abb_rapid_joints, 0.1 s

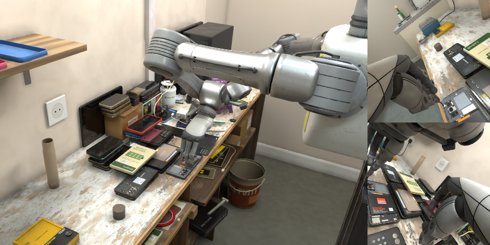R joints 44 65 -65 121 -157 26 -129, 529 -111 87, 29 30 -91, 64 64 42, 12, tips 16 31 122, 18 71 124, 7 47 80, -11 44 71. L joints 92 20 -108 94 -91 98 2, 464 81 80, 4 12 -99, 0 -99 -12, 0, tips 17 -43 133, 26 -59 136, 6 -60 135, -11 -72 132. Torso joints 714. Camera 80 967 710, 37 -81 -46, -90 -44 5
T_ROB_R: MoveAbsJ [44.3,64.7,-64.8,121.2,-157.2,25.9,-129.3], vmax, fine, tool0;
T_ROB_R: g_MoveTo 11.9;
T_ROB_R: Set_thumb [16.4,30.8,122.3];
T_ROB_R: Set_index [18.2,70.9,123.7];
T_ROB_R: Set_middle [7.0,46.9,80.0];
T_ROB_R: Set_ring [-11.0,43.8,71.1];
T_ROB_L: MoveAbsJ [92.0,19.7,-108.2,94.0,-90.5,98.4,2.4], vmax, fine, tool0;
T_ROB_L: g_MoveTo 0.2;
T_ROB_L: Set_thumb [17.4,-43.1,133.3];
T_ROB_L: Set_index [26.3,-59.1,135.7];
T_ROB_L: Set_middle [6.5,-60.0,135.5];
T_ROB_L: Set_ring [-11.2,-72.4,131.6];
Set_torso [713.6];

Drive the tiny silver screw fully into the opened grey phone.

T_ROB_R: g_MoveTo 11.7;
T_ROB_R: Set_thumb [16.7,30.7,122.3];
T_ROB_R: Set_index [18.3,70.1,123.7];
T_ROB_R: Set_middle [7.0,47.2,79.8];
T_ROB_R: Set_ring [-10.3,43.9,70.7];
T_ROB_L: MoveAbsJ [92.2,19.9,-108.0,94.2,-90.3,98.5,2.4], vmax, fine, tool0;
T_ROB_L: g_MoveTo 0.0;
T_ROB_L: Set_thumb [20.0,-55.7,128.8];
T_ROB_L: Set_index [23.3,-47.9,131.3];
T_ROB_L: Set_middle [6.5,-57.3,134.1];
T_ROB_L: Set_ring [-11.2,-72.1,131.4];
